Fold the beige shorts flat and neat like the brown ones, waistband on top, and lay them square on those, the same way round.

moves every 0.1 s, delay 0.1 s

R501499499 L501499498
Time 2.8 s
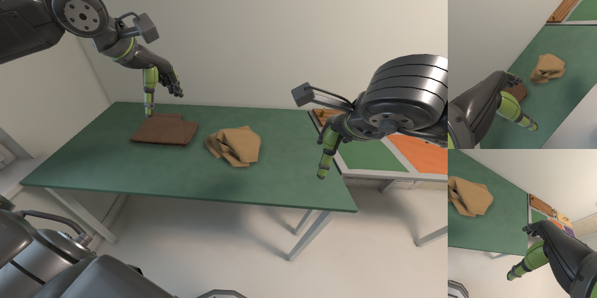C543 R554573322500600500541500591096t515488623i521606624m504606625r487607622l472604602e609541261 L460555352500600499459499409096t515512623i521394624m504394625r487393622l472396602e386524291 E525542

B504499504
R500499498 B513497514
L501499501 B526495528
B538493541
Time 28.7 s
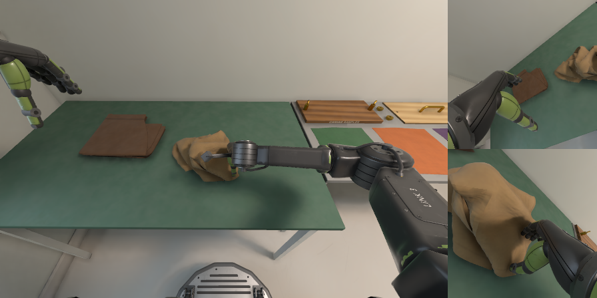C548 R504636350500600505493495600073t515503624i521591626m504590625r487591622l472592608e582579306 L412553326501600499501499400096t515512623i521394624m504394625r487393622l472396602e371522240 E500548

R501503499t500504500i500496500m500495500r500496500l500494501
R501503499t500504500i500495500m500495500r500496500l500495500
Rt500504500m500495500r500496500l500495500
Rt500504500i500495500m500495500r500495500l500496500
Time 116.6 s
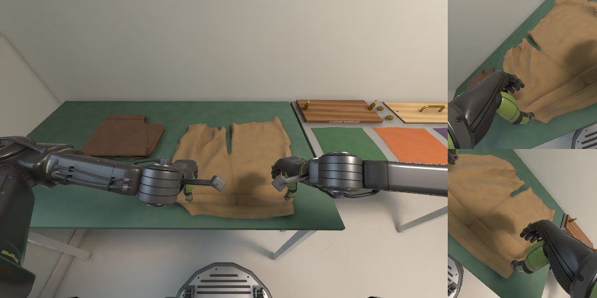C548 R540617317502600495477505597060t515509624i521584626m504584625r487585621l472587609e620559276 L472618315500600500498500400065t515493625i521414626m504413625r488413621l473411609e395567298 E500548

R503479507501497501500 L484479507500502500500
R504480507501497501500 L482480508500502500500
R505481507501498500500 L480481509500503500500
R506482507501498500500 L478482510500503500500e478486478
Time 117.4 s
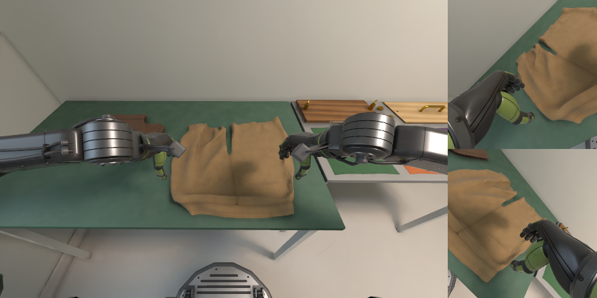C548 R545600324501600497470503595060t515509624i521584626m504585625r487585621l472587609e623552271 L456601324499600500490500401065t515493625i521414626m504413625r488413621l473411609e378555282 E500548

R509488507501498500500 L468487512501502500500
R510489508501498500500 L465488514501503500500
R511490508501497500500e502495493 L464489514500503500500
R511492508 L465491514500502500500
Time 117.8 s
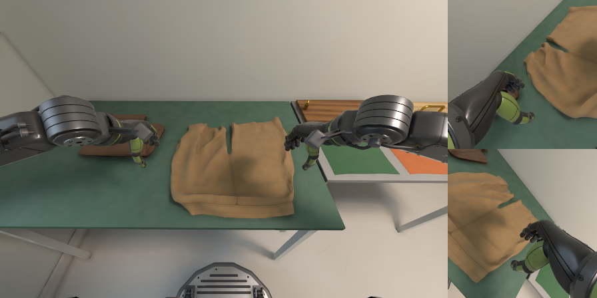C548 R549595328501600499466502594060t515509624i521584626m504585625r487585621l472587609e624551268 L442596331500600500486500401065t515493625i521414626m504413625r488413621l473411609e370554269 E500548

R510495508501498501500 L468493513500502500500
R508497506 L473495510
R507498504500499500500 L480497507500501500500
L488498504
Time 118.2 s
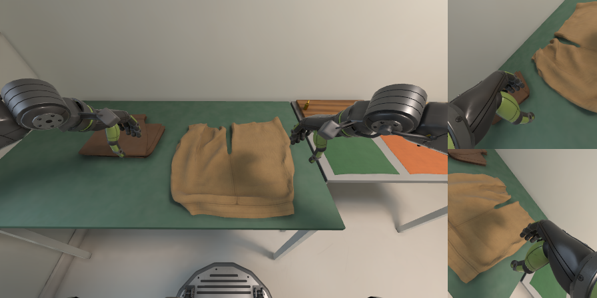C548 R553593332500600500463501593060t515509624i521584626m504585625r487585621l472587609e625551266 L428593336500600500483500401065t515493625i521414626m504413625r488413621l473411609e367554261 E500548

R501499500
L500499500
hold
hold
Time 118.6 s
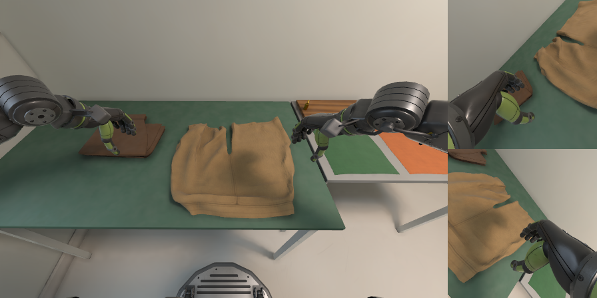C548 R554593333501600499463501593060t515509624i521584626m504585625r487585621l472587609e626551265 L424592338500600500482500402065t515493625i521414626m504413625r488413621l473411609e367554259 E500548

hold
hold
L501499498
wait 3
Lt508495501i500494499m500498500
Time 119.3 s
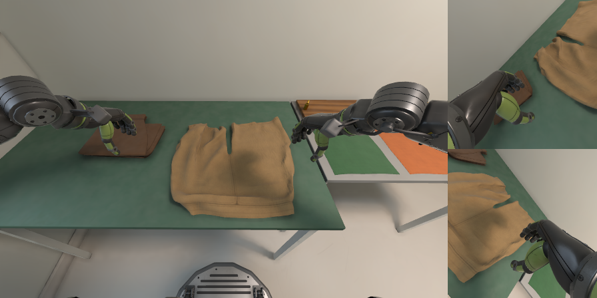C548 R554593333501600499463501593060t515509624i521584626m504585625r487585621l472587609e625551265 L425592338500600500482500402065t515493625i521414626m504413625r488413621l473411609e367554259 E500548

Lt536476497i501482497m500488500r499493500l499499500
Lt553452483i504460486m500465498r498482499l497492497
Lt543433464i505455477m500448486r497460490l492479489
Lt507429455i504467477m500456481r496454480l490474483
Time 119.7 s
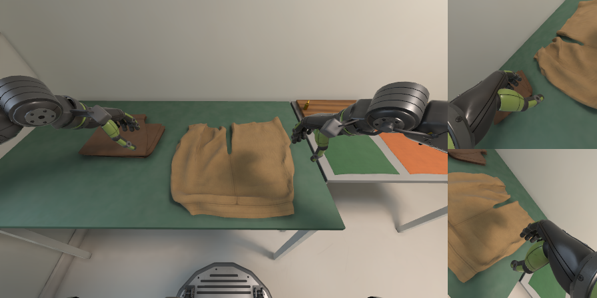C548 R554593333501600499463501593060t515509624i521584626m504585625r487585621l472587609e625551265 L425592338500600500482500402060t564459616i523382617m504387626r486399621l470406607e367554259 E500548

Lt486449465i502484486m501476484r497467480l492477482
Lt482475483i501493493m501489491r498485487
Lt490493497m500494495r499494493
Lt495498500m500495496l499498497
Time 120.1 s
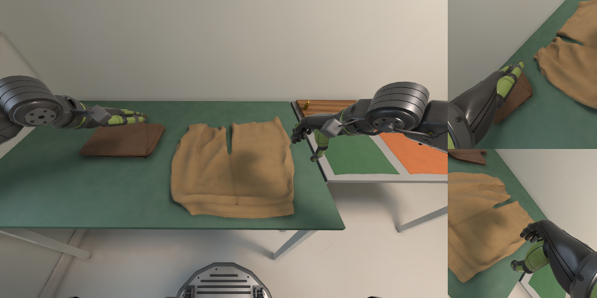C548 R554593333501600499463501593060t515509624i521584626m504585625r487585621l472587609e625551265 L425592338500600500482500402029t559397574i527357598m505350606r483357600l461379588e367554259 E500548

Rt508504501i500506499m500502500 Lm500497497l499498497
Rt536523497i501519497m500512501r500507501l500501499 Ll499499498
Rt552547483i504544484m500533499r499521500l497506498 Lm500498498
Rt543566465i505547476m500551488r497538492l492522490 Lm500498498
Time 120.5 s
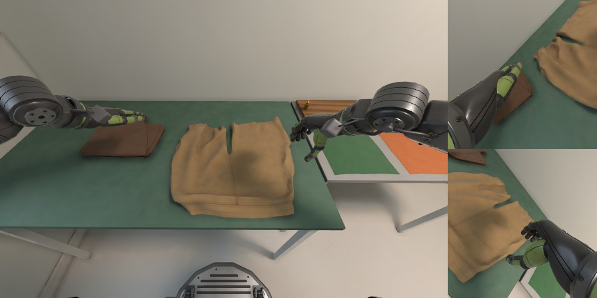C548 R554593333501600499463501593059t541522624i522599624m504593627r487590622l472588609e625551265 L425592338500600500482500402029t555396574i527357597m504348604r482355597l460377585e367554259 E500548

Rt508570455i504533478m501551477r496544481l490529482
Rt485550465i502515487m501532479r496535478l492525480 Lm500498497
Rt483523485i501506494
Rt492507496i500503497m500505495r499508492l498506493 Lm500500499
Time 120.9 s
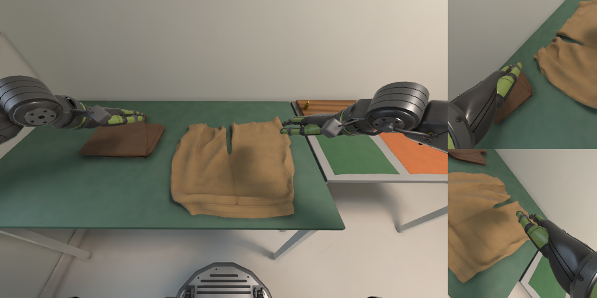C548 R554593333501600499463501593031t562600576i527641599m505650605r483640602l461619589e625551265 L425592338500600500482500402030t555396574i527357597m504346601r482355597l460377585e367554259 E500548

Rt496502499 Lm500501501
R498501501i500501499 L502501501501500500500
R495503503501499500500t498501500 L504504503
R490506507502499501500l500501500 L507507506502499500500
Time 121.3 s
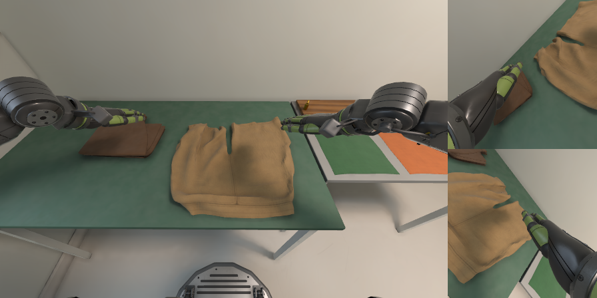C548 R553593333501600500463501593030t556603574i527643597m505654602r482645597l460622585e625551266 L425593338500600501482501402030t555396574i527357597m504346601r482355597l460377585e367554260 E500548

R487508510502499501500 L509509508
R484511511502498501500 L511512510503499500500
R482513512503498502500 L512515511503499500500
R482513513504499502500 L513515512503499500500e506501515
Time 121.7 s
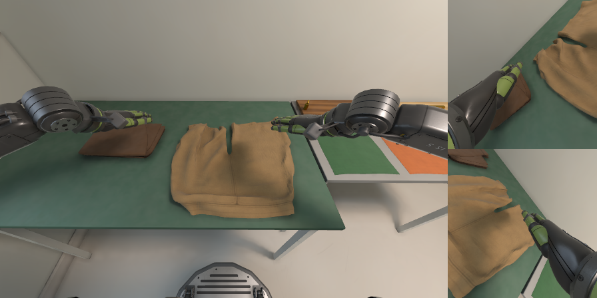C548 R547598338499600503460497592030t556604574i527643597m505654602r482645597l460623585e623552271 L429598342500600504484504401030t555396574i527357597m504346601r482355597l460377585e368556264 E500548

R482513514504499501500 L513515512504498499500e507502514
R482513513503498501500 L513514512504498499500
R482514512503498502500 L513515511503499500500
R482514512503498502500 L513515511503499500500
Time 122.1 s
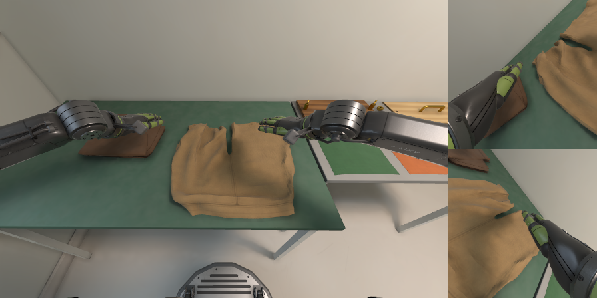C548 R539604344497600507458492591030t556604574i527643597m505654602r482645597l460623585e618554279 L435605348501600509486509401030t555396574i527357597m504346601r482355597l460377585e371557270 E500548

R482514513503499501500 L513516511504499500500
R482514513504499501500 L513515512504499499500
R482514513504498502500 L513515512503498499500
R483515512503498502500 L513516511503498500500
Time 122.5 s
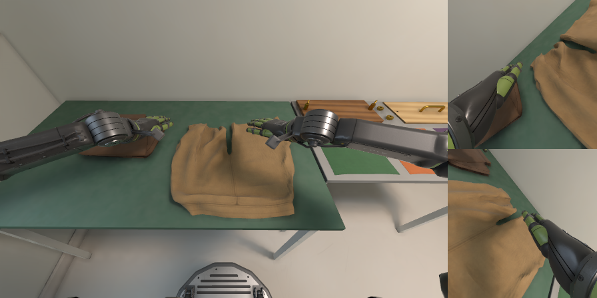C548 R531611350494599512457487589030t556604574i527643597m505654602r482645597l460623585e613559286 L441613354501599513488513402030t555396574i527357597m504346601r482355597l460377585e375561276 E500548

R483515512503499502500 L514516511504499500500
R484515512503499501500 L513516512504499500500
R483515512504498501500 L513516512503499500500
R483515513504498502500 L513516512503498499500
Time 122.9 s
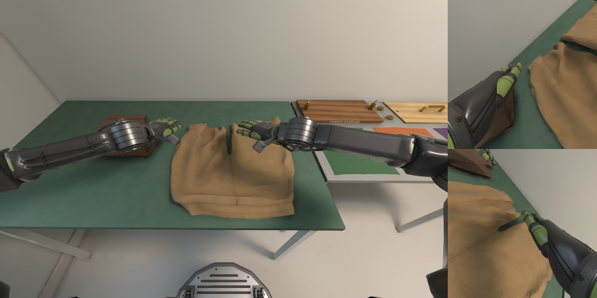C548 R523618356492598516455482587030t556604574i527643597m505654602r482645597l460623585e607564292 L447620359501598518490518402030t555396574i527357597m504346601r482355597l460377585e380567282 E500548

R483515513503499502500 L513516512504498499500
R484515512503499501500 L513516511504498500500
R484516512503499501500 L513516511503498500500
R484517512503499502500 L513516512503498500500
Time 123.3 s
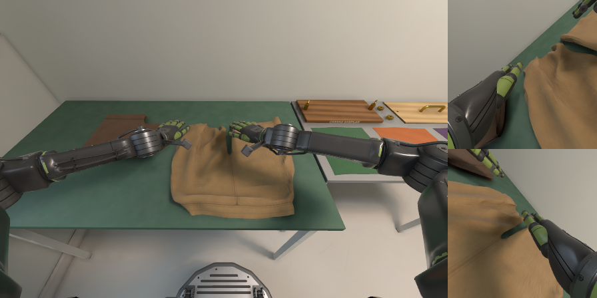C548 R515625362489597520453478586030t556604574i527643597m505654602r482645597l460623585e601570296 L453628365501597523493523403030t555396574i527357597m504346601r482355597l460377585e385573287 E500548

R484516512503499502500 L513516512503498500500e517511512
R484516512503499501500 L513517512504497500500e517511511
R485517511503499501500 L512517512504497500500
R486516510503499502500 L512516511503498500500
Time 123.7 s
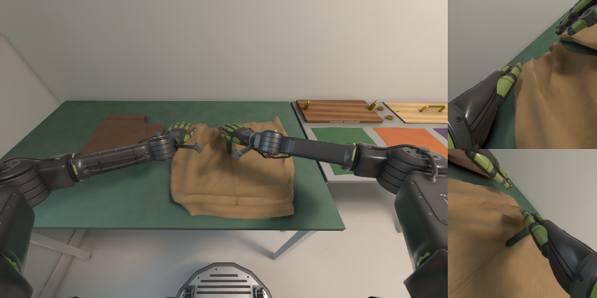C548 R508633368487596523452473584030t556604574i527643597m505654602r482645597l460623585e593576300 L458636371500596527497527404030t555396574i527357597m504346601r482355597l460377585e393578292 E500548

R487514510503499502500 L511514510502498500500
R489511508 L509511508502498500500
R492509505502500501500 L507508506502499500500
R496505502 L504504503
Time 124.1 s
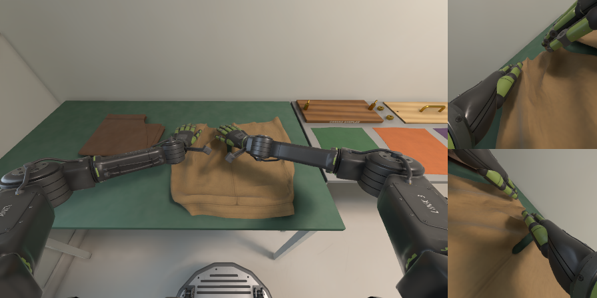C548 R502639372485595526452470582030t556604574i527643597m505654602r482645597l460623585e586582301 L462642375500595530500530405030t555396574i527357597m504346601r482355597l460377585e399584295 E500548

hold
hold
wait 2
R500500499 L500499499
R500502499 L500501499501500500500
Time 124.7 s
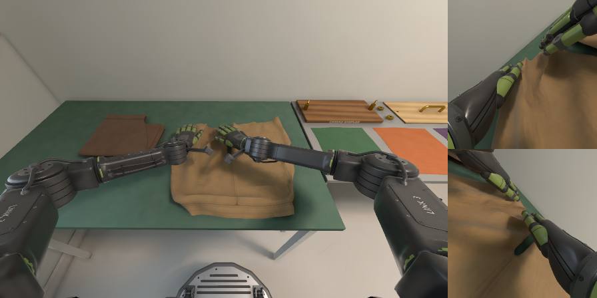C548 R502641373484595527452469582030t556604574i527643597m505654602r482645597l460623585e585583301 L463643376500595531500531405030t555396574i527357597m504346601r482355597l460377585e401585296 E500548

R500503499 L501503499
R501504500 L501504500501500500500
R501505500 L501504500502500500500
R501505499 L501504499
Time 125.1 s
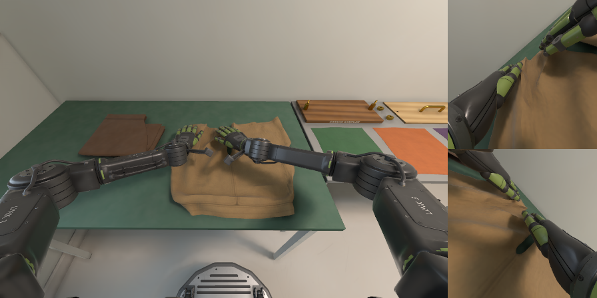C548 R502642373484595527452469582030t556604574i527643597m505654602r482645597l460623585e585584301 L463645376500595532500532405030t555396574i527357597m504346601r482355597l460377585e401586295 E500548

R500504499 L501504499501500500500
R501504499500500499500 L501504499501500500500
R501505499 L501504499
R501505500 L500504500501500499500
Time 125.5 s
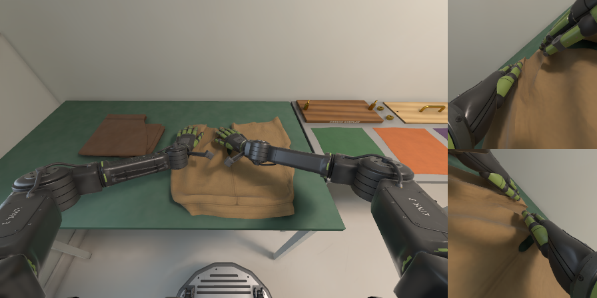C548 R502645373485595527452469582030t556604574i527643597m505654602r482645597l460623585e584586301 L464647376500594534500534406030t555396574i527357597m504346601r482355597l460377585e402588295 E500548

R501504500 L500503500502500499500
R500504499 L500503500
R500504499 L501504499501500500500
R500503499
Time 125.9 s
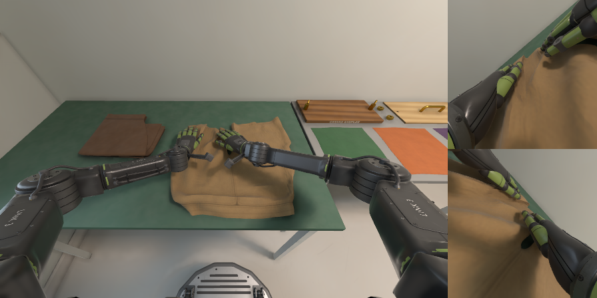C548 R502647373485595527452469582030t556604574i527643597m505654602r482645597l460623585e584587301 L464649376501594535500535406030t555396574i527357597m504346601r482355597l460377585e402589294 E500548

hold
hold
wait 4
R501501499
R501503499
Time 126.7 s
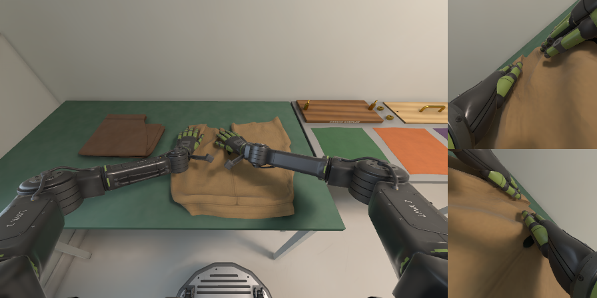C548 R502648373485595527452469582030t556604574i527643597m505654602r482645597l460623585e583588300 L464650376501593536500536407030t555396574i527357597m504346601r482355597l460377585e403590294 E500548

R501504498
R500503498
R500503499m500499501
R501503499
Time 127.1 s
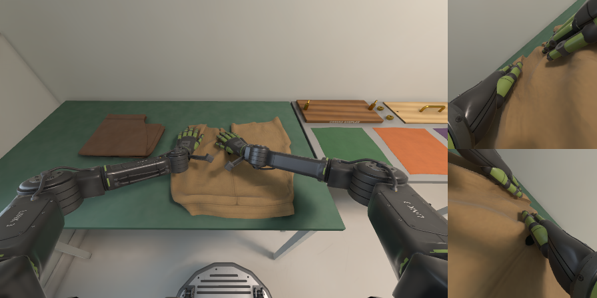C548 R502650373485595527452469582030t556604574i527644596m504655601r482645597l460623585e583589300 L464650376501593536500536407030t555396574i527357597m504346601r482355597l460377585e403590294 E500548

R501502498m500498502
R501503498i500499501
Rm500497503
R501503498m500496504
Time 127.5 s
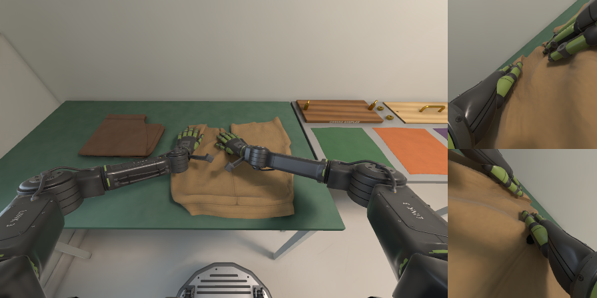C548 R502651373485595527452469582031t556604574i527644596m504656599r482645597l460623585e583590299 L464650376501593536500536407030t555396574i527357597m504346601r482355597l460377585e403590294 E500548

R501504498m500496505
Ri500498502m500495506
Ri500498503
Rm500494507
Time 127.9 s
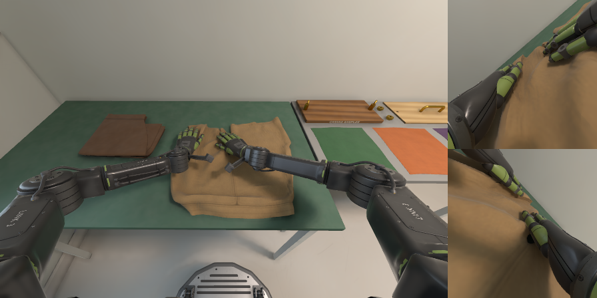C548 R502651373484595528452468582031t556604574i527644595m504656599r482645597l460623585e583590299 L464650377501593536500536407030t555396574i527357597m504346601r482355597l460377585e403590294 E500548

hold
Ri500497503m500493508
R501504498
Ri500497503m500492508
Rm500492509 L500500500
